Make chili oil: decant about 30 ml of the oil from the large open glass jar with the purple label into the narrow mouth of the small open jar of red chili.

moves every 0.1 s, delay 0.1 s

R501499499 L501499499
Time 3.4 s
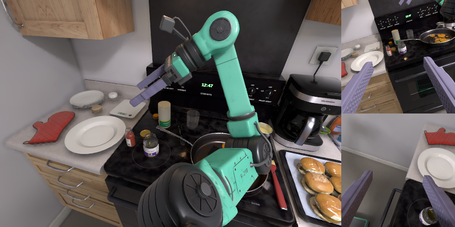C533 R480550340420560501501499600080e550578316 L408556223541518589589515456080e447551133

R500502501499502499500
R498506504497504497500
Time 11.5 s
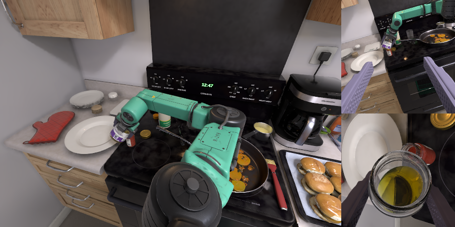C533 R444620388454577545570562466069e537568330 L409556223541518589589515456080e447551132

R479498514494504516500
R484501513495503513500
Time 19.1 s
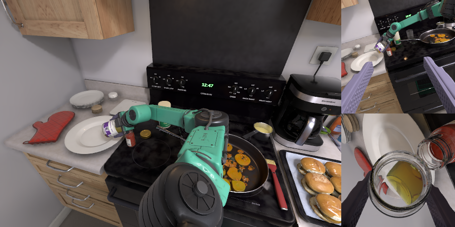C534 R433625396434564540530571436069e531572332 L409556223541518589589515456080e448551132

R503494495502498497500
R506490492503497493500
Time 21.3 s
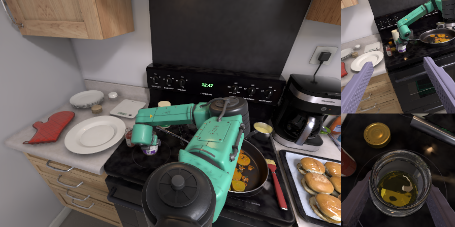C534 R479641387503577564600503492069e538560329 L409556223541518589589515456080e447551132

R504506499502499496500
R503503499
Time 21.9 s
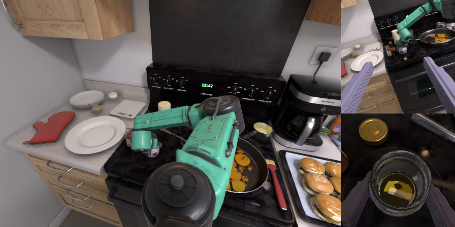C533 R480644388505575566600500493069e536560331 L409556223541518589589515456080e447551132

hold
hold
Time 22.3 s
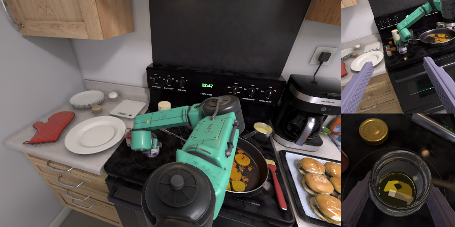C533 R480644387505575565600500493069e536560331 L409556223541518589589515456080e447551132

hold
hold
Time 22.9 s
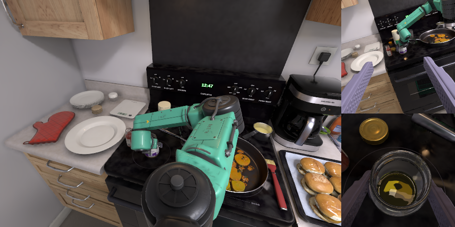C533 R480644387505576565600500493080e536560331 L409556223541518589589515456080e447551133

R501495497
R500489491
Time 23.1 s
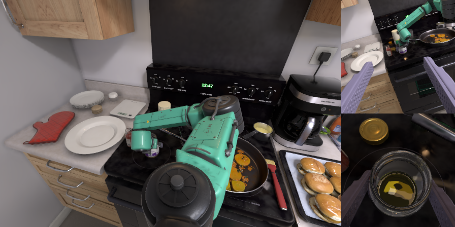C533 R480644387505576565600500493080e537560330 L409556223541518589589515456080e447551132

R500481485
R500473480
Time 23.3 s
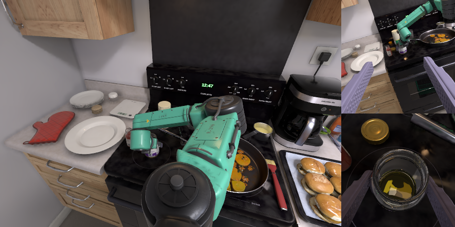C534 R480640384505576565600500493080e539559329 L409556223541518589589515456080e447551132

R500468478
R500466477e513499491
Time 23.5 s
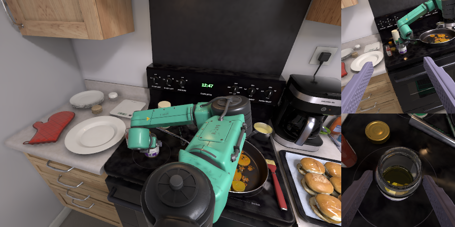C533 R479633379505575565600500493080e542558327 L409556223541518589589515456080e447551132

R500466479e511501492
R500466480
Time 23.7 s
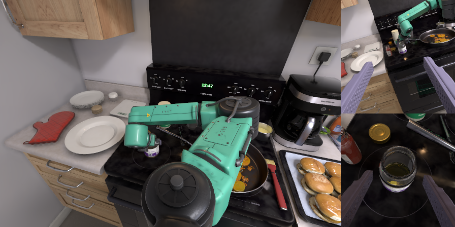C533 R479625375505575566600500493080e545558325 L409556223541518589589515456080e447551133

R500469482
R501476487
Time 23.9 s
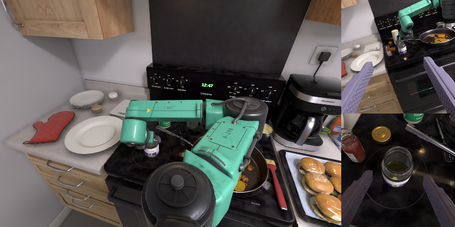C533 R479618370505575565600500493080e547558323 L409556223541518589589515456080e447551133

R501485492
hold
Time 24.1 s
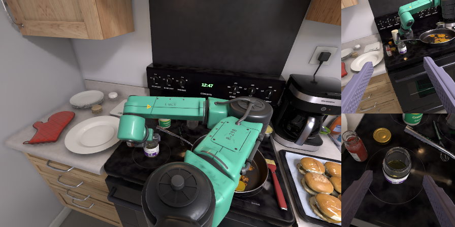C533 R479614369505575566600500493080e547557323 L409556223541518589589515456080e447551133

hold
R501499500
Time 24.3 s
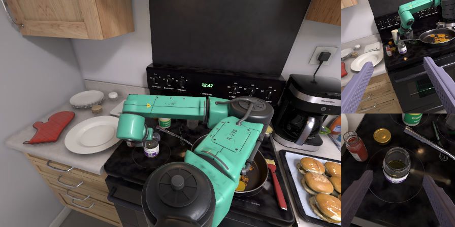C533 R479614368505575565600500493080e547557323 L409556223541518589589515456080e447551133

hold
hold
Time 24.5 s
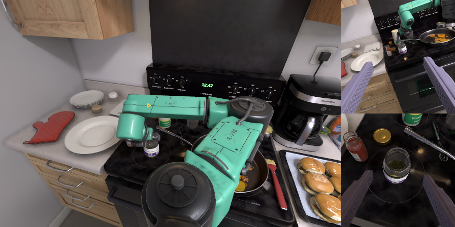C533 R479614368505575565600500493080e547557323 L409556223541518589589515456080e447551132

hold
hold
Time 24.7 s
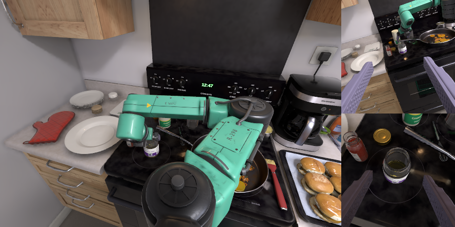C533 R479614368505575565600500493080e547557323 L409556223541518589589515456080e447551133

hold
hold
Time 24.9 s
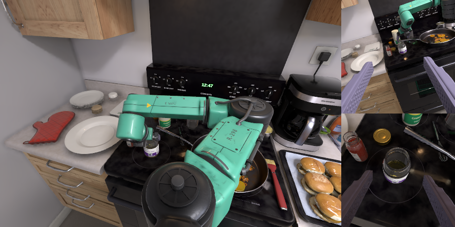C533 R479614369505575565600500493080e547557323 L409556223541518589589515456080e447551133

hold
hold
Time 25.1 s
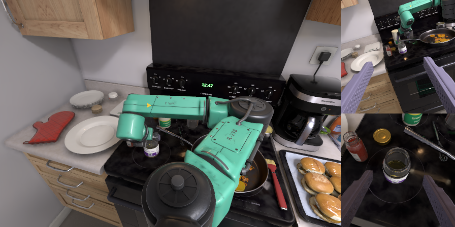C533 R479614368505575565600500493080e547557323 L409556223541518589589515456080e447551133

hold
hold
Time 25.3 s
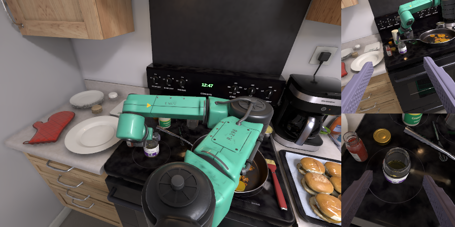C533 R479614368505575565600500493080e547557323 L409556223541518589589515456080e447551133

hold
hold
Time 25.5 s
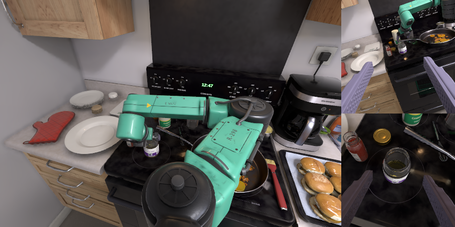C533 R479614368505575565600500493080e547557323 L409556223541518589589515456080e447551133

hold
hold
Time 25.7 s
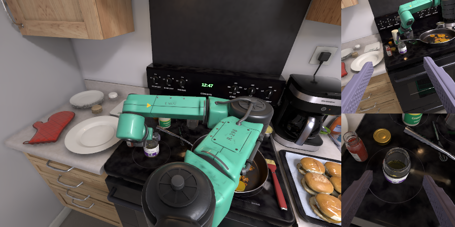C533 R479614368505575565600500493080e547557323 L409556223541518589589515456080e447551133

done
